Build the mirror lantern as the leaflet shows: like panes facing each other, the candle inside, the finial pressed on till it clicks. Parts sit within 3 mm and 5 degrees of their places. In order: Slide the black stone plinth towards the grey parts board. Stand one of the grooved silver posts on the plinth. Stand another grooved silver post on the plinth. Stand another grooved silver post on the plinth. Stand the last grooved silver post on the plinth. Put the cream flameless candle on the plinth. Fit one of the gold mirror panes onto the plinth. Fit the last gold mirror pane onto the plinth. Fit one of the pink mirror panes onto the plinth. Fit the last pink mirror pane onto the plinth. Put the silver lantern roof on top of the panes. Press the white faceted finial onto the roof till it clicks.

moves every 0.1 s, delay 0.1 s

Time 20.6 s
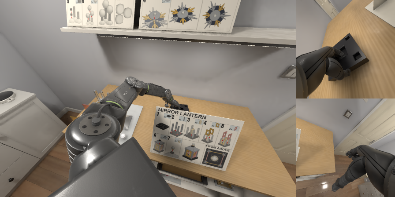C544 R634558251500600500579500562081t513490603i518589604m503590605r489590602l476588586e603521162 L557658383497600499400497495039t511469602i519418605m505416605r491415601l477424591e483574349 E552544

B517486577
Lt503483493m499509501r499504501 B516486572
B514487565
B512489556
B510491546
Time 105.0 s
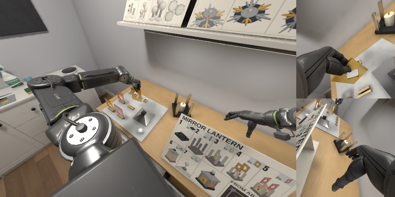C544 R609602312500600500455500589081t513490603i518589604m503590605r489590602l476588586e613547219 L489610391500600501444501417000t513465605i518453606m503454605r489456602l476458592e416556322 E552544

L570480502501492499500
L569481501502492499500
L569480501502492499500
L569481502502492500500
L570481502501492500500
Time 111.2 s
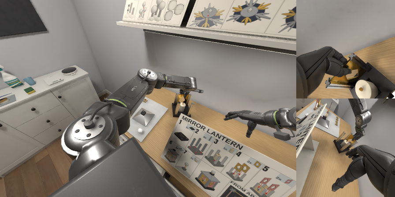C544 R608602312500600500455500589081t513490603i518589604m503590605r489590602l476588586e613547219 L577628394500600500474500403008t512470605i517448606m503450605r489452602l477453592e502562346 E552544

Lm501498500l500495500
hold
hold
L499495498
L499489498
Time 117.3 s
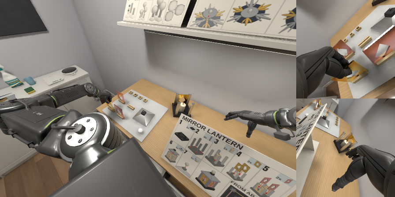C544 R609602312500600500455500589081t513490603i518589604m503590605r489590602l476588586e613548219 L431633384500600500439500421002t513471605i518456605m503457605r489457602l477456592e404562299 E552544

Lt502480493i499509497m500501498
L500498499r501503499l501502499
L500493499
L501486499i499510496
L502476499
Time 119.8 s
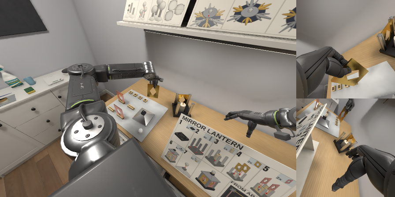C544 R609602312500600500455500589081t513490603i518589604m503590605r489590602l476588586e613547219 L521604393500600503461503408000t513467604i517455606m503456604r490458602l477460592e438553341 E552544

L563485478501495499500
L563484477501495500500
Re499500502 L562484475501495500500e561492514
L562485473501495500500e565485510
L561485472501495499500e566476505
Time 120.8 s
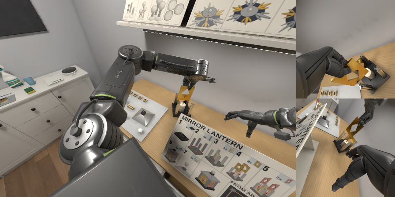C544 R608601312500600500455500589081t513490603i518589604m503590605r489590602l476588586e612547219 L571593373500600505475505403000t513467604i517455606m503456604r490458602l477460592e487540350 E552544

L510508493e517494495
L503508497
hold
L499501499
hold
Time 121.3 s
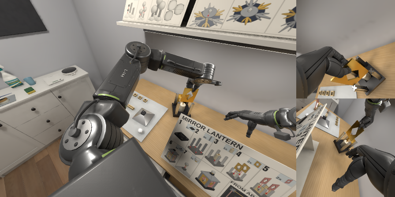C544 R608601312500600500455500589081t513490603i518589604m503590605r489590602l476588586e613547219 L575595371501600505476505403000t513467604i518455606m503456604r490458602l477460592e494536347 E552544

hold
L499501496500499500500
L499503494e505497498
L499504495500499500500e507494497
L499503496e506494497
L499502498
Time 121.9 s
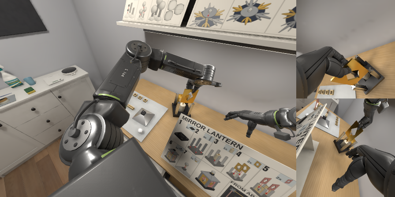C544 R608601312500600500455500589081t513490603i518589604m503590605r489590602l476588586e613547219 L575596370501600505477505403000t513467604i518455606m503456604r490458602l477460592e495535347 E552544

L499501499
L499501499
L499502499
L499503498
L499503499
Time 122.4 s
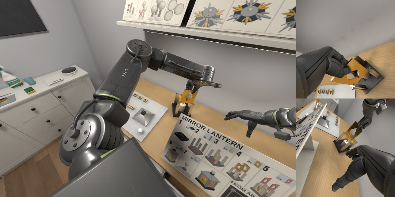C544 R608601312500600500455500589081t513490603i518589604m503590605r489590602l476588586e613547219 L575597370501600505477505403000t513467604i518455606m503456604r490458602l477460592e495535347 E552544

L499502499
hold
hold
hold
L500506498
L500514498
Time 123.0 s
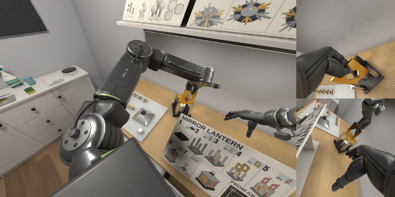C544 R608601312500600500455500589081t513490603i518589604m503590605r489590602l476588586e613547219 L575598370501600505477505403000t513467604i518455606m503456604r490458602l477460592e495535347 E552544

L499528499t499486494r500501499l501501500
L499539500499500500500
L499546500e512520500
L499547500499500499500
L499544499
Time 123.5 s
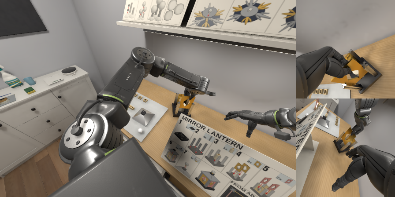C544 R608601312500600500455500589081t513490603i518589604m503590605r489590602l476588586e613547219 L575613371500600504477504403000t513468604i518456606m503456604r490458602l477460592e497541347 E552544

L498540499499499499500
L498531499
L499521499
L499511499
hold
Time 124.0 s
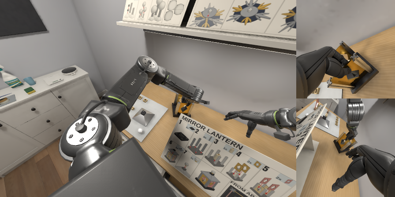C544 R608602312500600500455500589081t513490603i518589604m503590605r489590602l476588586e613547219 L575628371501600503478503402000t513468604i518456606m503456604r490458602l477460592e500549347 E552544

hold
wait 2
Lt499489496i499508497r499500500
L500498499t500496499i500503499m500501500r499500500
L500493499t500501500i500499500m500499500r500499500l500499500
L499485499t500501500i500499500m500498500r501499500l500498500
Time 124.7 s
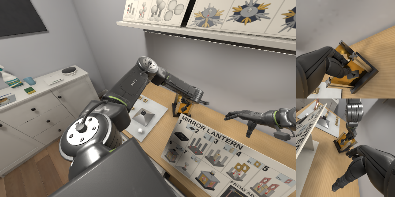C544 R608602312500600500455500589081t513490603i518589604m503590605r489590602l476588586e613547219 L575628371501600503478503402000t513469604i518455606m503456604r489458602l477460592e501550347 E552544

L497473499t500502500i500498500m500497500r501498500l500497500e494485501
L493465498500501500500t500502500i500498500m500497500r500497500l500497500e489480502
L483466498500502500500t500505499i500493499m500494500r500492500l500495500
L471474497500503501500t500506500i500492500m500493501r500490500l500488500
L456486497500505501500t500504500m500494501r500491500
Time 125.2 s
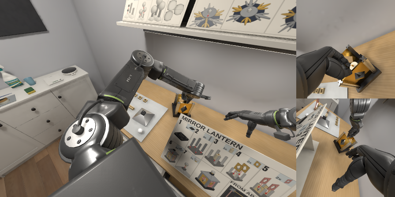C544 R608602312500600500455500589081t513490603i518589604m503590605r489590602l476588586e612547219 L571617371502600503477504403009t513473604i518451605m503451604r490452602l477455592e496544348 E552544

L443495497500506501500m500496501l500493500
L434501497499507500500l500495500
L431504496499507500500i499500499
L430504496499507501500
L430504495499507501500e423523486
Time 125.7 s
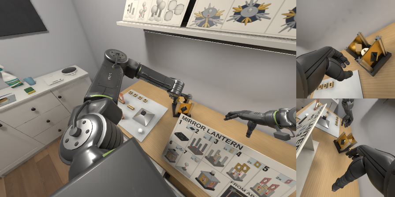C544 R608602312500600500455500589081t513490603i518589604m503590605r489590602l476588586e613547219 L547615370502600503468504405017t513476604i518446605m503446605r490445602l477444592e471544351 E552544

L430504496499507501500e420526478
L430504496499507501500
L429503497499507501500
L430503496499507501500
L430503496500507501500
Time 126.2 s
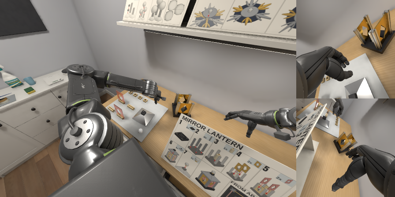C544 R608602312500600500455500589081t513490603i518589604m503590605r489590602l476588586e613547219 L517617369501600502458502409017t513476604i517446605m503446605r490445602l477443592e436554340 E552544

L431503495500507501500e441519440
L431503496500507501500e449516437
L431503496499506501500
L431503496499507501500
L431503496499507501500
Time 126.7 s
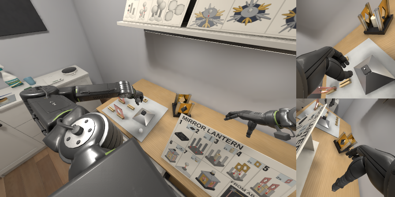C544 R609602312500600500455500589081t513490603i518589604m503590605r489590602l476588586e613547219 L488619368501600501449501414017t513476604i517446605m503446605r490445602l477443592e411561315 E552544

L431503496500507500500e478486448
L433503497500506500500e484483456
L441503497500505500500e489485465
L452504497500505501500e494488477
L469508498
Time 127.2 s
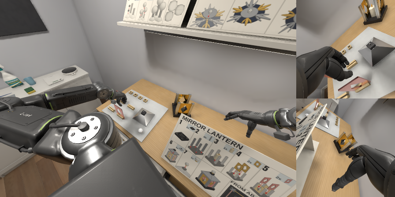C544 R609602312500600500455500589081t513490603i518589604m503590605r489590602l476588586e613547220 L460621367501600500441501419017t513476604i517446605m503446605r490445602l477443592e402556293 E552544

L483511498
L493509499
hold
hold
hold
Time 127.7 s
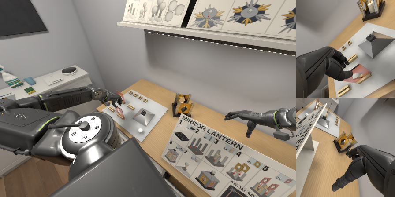C544 R609602312500600500455500589081t513490603i518589604m503590605r489590602l476588586e613547220 L454624367500600500439500421017t513476604i517446605m503446605r490445602l477443592e401555290 E552544

L500503498
L500508498
L500517498
L500522499
L500522499
L500516498
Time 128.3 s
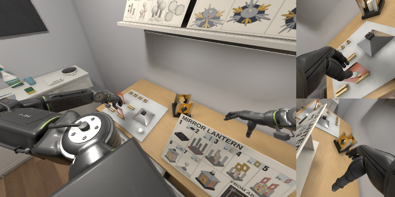C544 R609602312500600500455500589081t513490603i518589604m503590605r489590602l476588586e613547220 L454629367500600500439500421017t513476604i517446605m503446605r490445602l477443592e401556292 E552544

L500509498
hold
hold
Lt499497500i500501500m500503500r500502501l500503500
Lt499495500i500504500m500505500r500504501l500505500
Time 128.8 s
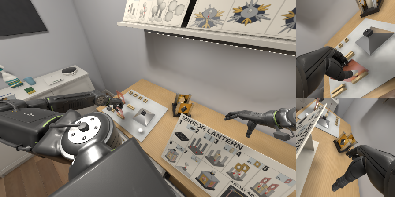C544 R609602312500600500455500589081t513490603i518589604m503590605r489590602l476588586e613547220 L454634367500600500439500421017t513476604i517446605m503446605r490445602l477443592e402557293 E552544

Lm500505500l500505500
Lt500496500i500504500m500505500r500506500l500505500
Lt500496500i500504500m500505500r500506500l500505500
Lt500496500i500504500m500505500r500506500l500505500
Lt500496500i500504500m500505500r500506500l500505500
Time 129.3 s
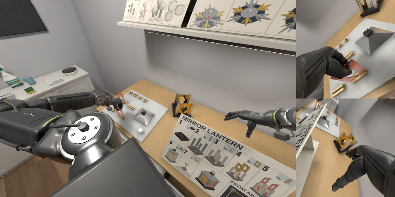C544 R609602312500600500455500589081t513490603i518589604m503590605r489590602l476588586e613547220 L454634367500600500439500421004t512469604i517451605m503453605r489452603l477451592e402557293 E552544

Lt500499500i500504500m500501500l500504500
Lt500500499i500504500r500502499
Lt500498499i500504500m500502499r500502499l500502500
Lt501491498i500502499m500504499r500502499l500503500
Lt502484495i500504498m501505498l500503500
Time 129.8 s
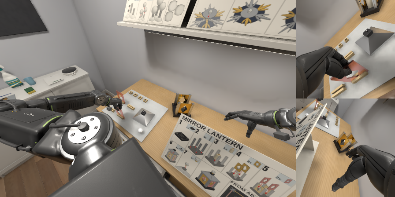C544 R609602312500600500455500589081t513490603i518589604m503590605r489590602l476588586e613547220 L454634367500600500439500421002t512470605i517456606m503455605r489456603l477456592e402557293 E552544

L500498499t502480493i500506497m501505498r501503499
L500492499m501505497l501502499e499500497
L500484499m500506497l501503499e499498496
L503470498500501500500i499507497e498494493
L507460499500502500500l501502499
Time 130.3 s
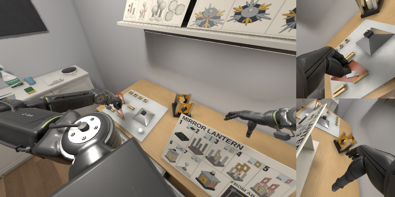C544 R609602312500600499455500589081t513490603i518589604m503590605r489590602l476588586e613547219 L454630367500600500439500421000t513468605i518456605m503456606r490456603l476457592e402557292 E552544

L519459500500505500500l502502499
L533466502500508500500
L549475504500512500500
L560480505500515499500e513501541
L567482505501517499500t501484493i499510496r500501500l499500500e517505546
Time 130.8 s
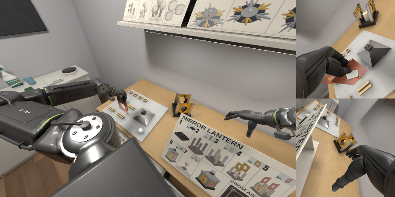C544 R609601312500600500455500589081t513490603i518589604m503590605r489590602l476588586e613547220 L466616368500600500431500428000t513467605i518455605m503456605r490458602l478459591e402552296 E552544

L569482504501517499500
L569481504501517499500
L569481504500517499500
L570482505500518499500
L569482505500518499500
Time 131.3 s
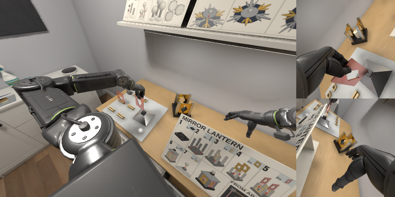C544 R609602312500600500455500589081t513490603i518589604m503590605r489590602l476588586e613547219 L496609370500600500415500448000t513467604i517454605m503456605r490458603l477459591e412554317 E552544

L569482505501518499500
L569482504501517499500
L569482504501517499500
L569482504501517499500t500484494m501506497
L569482505501517499500
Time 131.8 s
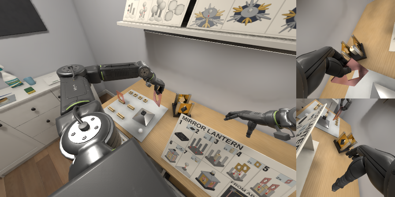C544 R609602312500600500455500589081t513490603i518589604m503590605r489590602l476588586e613547219 L526602373501600500404501472000t513467604i517454605m503456605r490458603l477459591e432553337 E552544

Re499500502 L569482505501517499500e565494529
Re500504501 L569482505501517499500e569492524
L569481505501517499500
L569481505501517499500
L569481505501517499500
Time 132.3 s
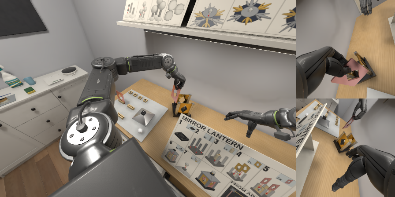C544 R608602312500600500455500589081t513490603i518589604m503590605r489590602l476588586e613547219 L555594376501600499400501498000t513467604i517454605m503457605r490458603l477459591e459550349 E552544

L566483504501517498500
L560487504501515498500
L547497503501512499500
L534508502501508499500
L519517501t499484494
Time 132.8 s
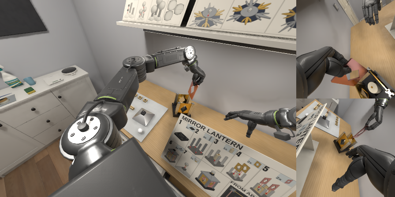C544 R608602312500600500455500589081t513490603i518589604m503590605r489590602l476588586e612547219 L581589378502600499402502521000t513467604i517454605m503457605r490458603l477459591e490550350 E552544

L508519500501502499500
L501514500
hold
L499501499501500500500
hold
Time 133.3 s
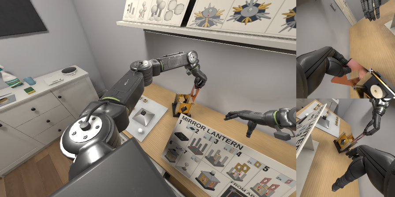C544 R608601312500600500455500589081t513490603i518589604m503590605r489590602l476588586e613547219 L585595378503600499403503523000t513467605i517454605m503456605r490458603l477459591e498553348 E552544

L499499498
hold
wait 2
L498499498
hold
hold
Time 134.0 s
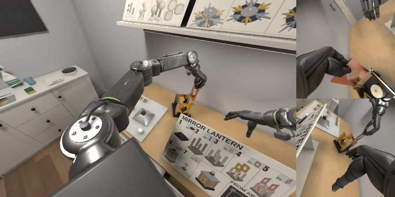C544 R608601312500600500455500589081t513490603i518589604m503590605r489590602l476588586e613547219 L585595378503600500403503524000t513467605i517454605m503456605r490458603l477459591e498553348 E552544

hold
L499500498500501500500
L500501498500502500500
L500501498500503500500
L500501498
L500501498500502500500
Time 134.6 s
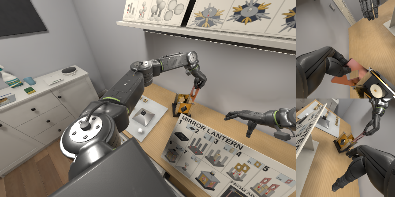C544 R608601312500600500455500589081t513490603i518589604m503590605r489590602l476588586e613547219 L585596378503600499403503525000t513467605i517454605m503456605r490458603l477459591e498554348 E552544

L500501498
L500501497
L499501497e503498499
L499502498
L499502498
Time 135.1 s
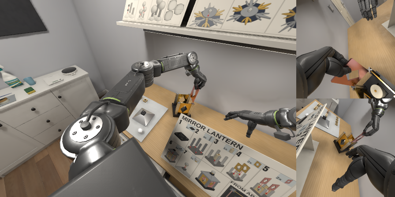C544 R608601312500600500455500589081t513490603i518589604m503590605r489590602l476588586e613547219 L585597378503600499404503527000t513467605i517454605m503456605r490458603l477459591e499554348 E552544

L499503498t498484493i500511495r499500500
L499504498
hold
Li499509496
hold
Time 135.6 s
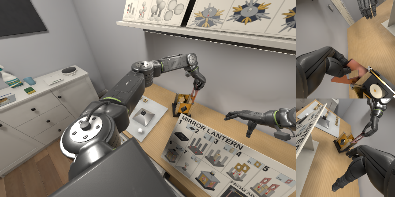C544 R608601312500600500455500589081t513490603i518589604m503590605r489590602l476588586e613547219 L585599378503600499404503527000t512468605i519455605m503457605r489457603l477459591e499554348 E552544

hold
hold
hold
L500498497
hold
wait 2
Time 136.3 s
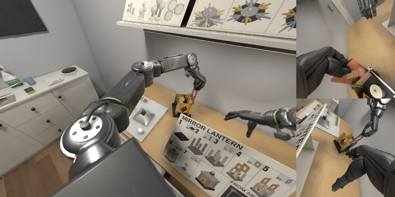C544 R608601312500600500455500589081t513490603i518589604m503590605r489590602l476588586e613547219 L585599378503600499404503527000t512467605i519455605m503457605r489457603l477459591e499554348 E552544

L499496498
L499493498i498509496r501502500l501501500
L499491498
L499490498
hold
hold
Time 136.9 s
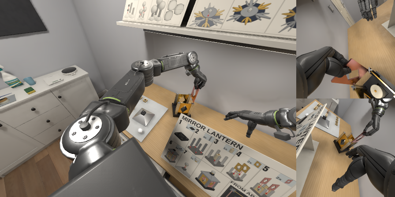C544 R608601312500600500455500589081t513490603i518589604m503590605r489590602l476588586e613547219 L585596378503600499404503527000t512467604i517455605m503457605r489458603l478460592e499553348 E552544

L500498498
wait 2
L498500500501499500500
L497502501
L497502501500498500500
L498502500
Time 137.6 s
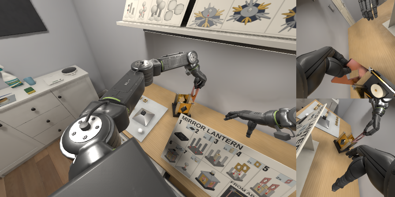C544 R608601312500600500455500589081t513490603i518589604m503590605r489590602l476588586e613547219 L585596379503600500404503526000t512467604i517455605m503457605r489458603l478460592e499553348 E552544

L499502499
L499502498
L499502498
L499502498
L499503498
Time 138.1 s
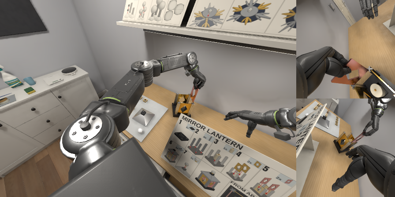C544 R608601312500600500455500589081t513490603i518589604m503590605r489590602l476588586e613547219 L584597379503600499403503525000t512467604i517455605m503457605r489458603l478460592e498553348 E552544

L499503497
hold
L499500498
hold
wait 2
L500506498
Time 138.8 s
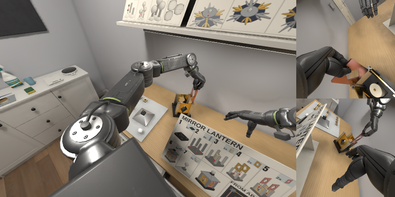C544 R608601312500600500455500589081t513490603i518589604m503590605r489590602l476588586e613547219 L584599379503600499403503525000t512467604i517455605m503457605r489458603l478460592e498554348 E552544

L500514497501500500500
L500528497t499484494i500510496r500502499
L500538497
L500546497501501500500
L500548497e510521493
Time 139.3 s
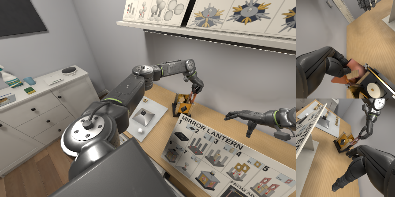C544 R608601312500600500455500589081t513490603i518589604m503590605r489590602l476588586e613547219 L585609379503600500403502525000t512468605i518455605m503457605r489458603l478460592e499558348 E552544

L499545497502500501500
L499540497
L499530497
L499521498
L499511498
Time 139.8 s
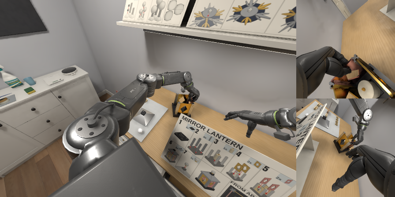C544 R608602312500600500455500589081t513490603i518589604m503590605r489590602l476588586e613547219 L585627379502600501403501526000t512468605i518455605m503457605r489459603l478460592e502567345 E552544

hold
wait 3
Lt499492497i499505498m500503498
Lt499500500i500501500m500501500r500500501
L499500498t500501500i500499500m500499500r500499500l500499500
Lt500501500i500498500m500498500r500498500l500498500
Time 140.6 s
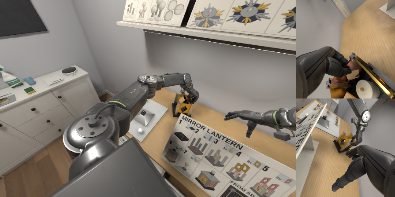C544 R608602312500600500455500589081t513490603i518589604m503590605r489590602l476588586e613547219 L585628379502600502403501526001t512469605i518455605m503457605r489458603l478460591e503568345 E552544

Lt500502500i500497500m500497500r500497499l500497500
Lt500502500i500497500m500497500r500496500l500496500
Lt500507499i500492500m500490500r501491500l499488500
Lt500506499r500488500
Lt500504500i500495500r500491499l500493500
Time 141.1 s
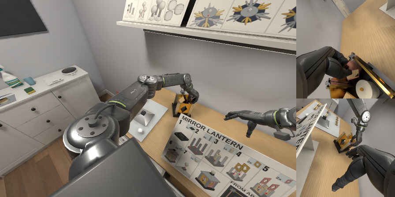C544 R608602312500600500455500589081t513490603i518589604m503590605r489590602l476588586e613547219 L585629379502600502403501526011t512473605i518449605m503450605r489452603l477452592e503568345 E552544

Ll500494500
L499495498
L499488498
L498480498
L495473499500499500500
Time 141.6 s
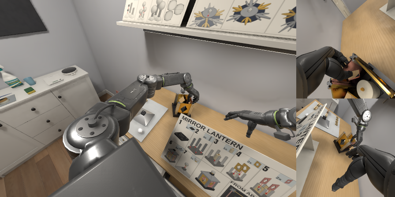C544 R608602312500600500455500589081t513490603i518589604m503590605r489590602l476588586e613547219 L585627379502600502403501526018t512476605i518446605m503445605r489445602l477444592e502568345 E552544

L486474501500497500500
L473482504500494500500
L458491506500490500500
L444497509499487500500e442490511
L435499511499484500500
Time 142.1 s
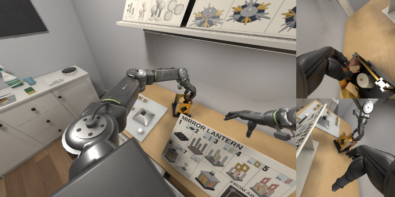C544 R608602312500600500455500589081t513490603i518589604m503590605r489590602l476588586e613547219 L575619381501600502402501518018t512476605i518446605m503445605r489445602l477444592e491563349 E552544

L430500512499483500500
L429500512499483500500
L429500512499483500500
L430500513499483500500
L430500513499483501500
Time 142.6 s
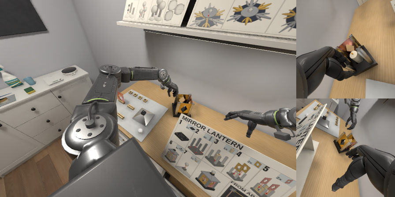C544 R608601312500600500455500589081t513490603i518589604m503590605r489590602l476588586e613547219 L546619386502600502400502493018t512476605i518446605m503445605r489445602l477444592e462559350 E552544

L430500513499483501500
L430500512499483501500
L430500513499483500500
L430500513499483500500
L430500513500483500500
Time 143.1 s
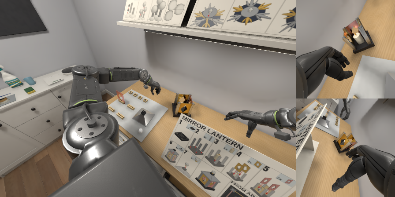C544 R608601312500600500455500589081t513490603i518589604m503590605r489590602l476588586e613547219 L516620393501600501405501467018t512476605i518446605m503445605r489445602l477444592e439556342 E552544

L430500512500483501500
L430500512500483501500
L430500513499482501500e473495478
L430500513499482501500e476497479
L430500513500483500500e479499480
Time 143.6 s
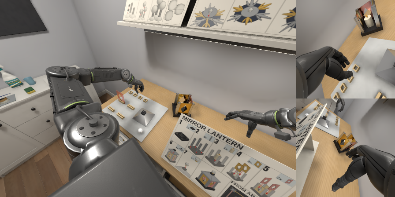C544 R609601312500600500455500589081t513490603i518589604m503590605r489590602l476588586e613547219 L486620399500600501417501444018t512476605i518446605m503445605r489445602l477444592e425551332 E552544

L431499512500483500500
L431500512500483500500
L437500511500484501500
L445501510500487501500
L460504507500490501500
